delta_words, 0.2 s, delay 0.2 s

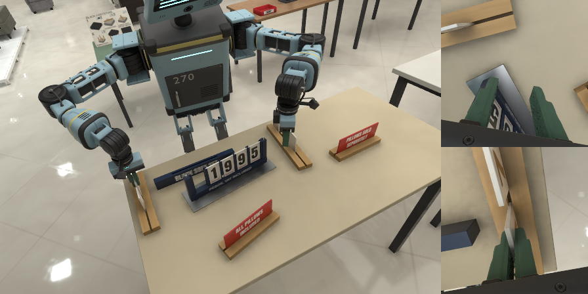R -411 735 652, 0 100 1, -91 0 -42, 4. L 158 632 713, -1 100 0, -16 -1 -99, 40. Base. Camera 811, -8 67 74, 99 12 0

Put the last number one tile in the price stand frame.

R right 2 up 61 near 1 tipaway 0 close 4 L right 115 down 3 away 23 cw 17 B500500500
